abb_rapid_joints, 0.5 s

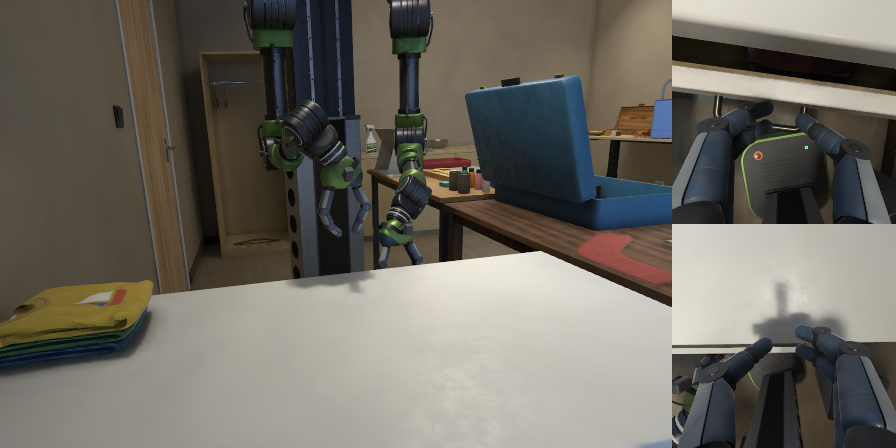R joints 11 -10 119 40 -98 98, 429 -218 922, 13 -3 -99, -21 -98 0, 24, tips 0 -21 146, 12 20 147, -12 20 146. L joints -35 -14 90 41 -47 82, 375 -26 747, 40 -10 -91, -24 -97 0, 25, tips 0 22 145, 12 -20 147, -12 -20 146. Torso joints 700. Base. Camera 1216 -645 1149, -86 44 -24, 47 88 -4
T_ROB_R: MoveAbsJ [10.9,-9.6,119.0,40.1,-98.2,98.3], vmax, fine, tool0;
T_ROB_R: g_MoveTo 24.2;
T_ROB_R: Set_thumb [0.0,-21.2,145.6];
T_ROB_R: Set_index [11.5,20.3,147.1];
T_ROB_R: Set_middle [-11.5,19.9,146.2];
T_ROB_L: MoveAbsJ [-35.3,-13.7,89.9,40.9,-46.9,81.6], vmax, fine, tool0;
T_ROB_L: g_MoveTo 24.5;
T_ROB_L: Set_thumb [0.0,21.5,145.0];
T_ROB_L: Set_index [11.5,-20.0,146.6];
T_ROB_L: Set_middle [-11.5,-20.1,146.4];
Set_torso [699.8];
Set_base [0.0,0.0,0.0];

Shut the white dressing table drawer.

T_ROB_R: g_MoveTo 24.5;
T_ROB_R: Set_thumb [0.0,-21.7,145.9];
T_ROB_R: Set_index [11.5,20.1,146.8];
T_ROB_R: Set_middle [-11.5,20.2,146.2];
T_ROB_L: MoveAbsJ [-34.3,-12.1,88.5,42.0,-47.6,79.7], vmax, fine, tool0;
T_ROB_L: g_MoveTo 24.9;
T_ROB_L: Set_thumb [0.0,21.4,145.6];
T_ROB_L: Set_index [11.5,-21.1,147.3];
T_ROB_L: Set_middle [-11.5,-20.5,146.8];
Set_base [-0.1,0.1,0.0];
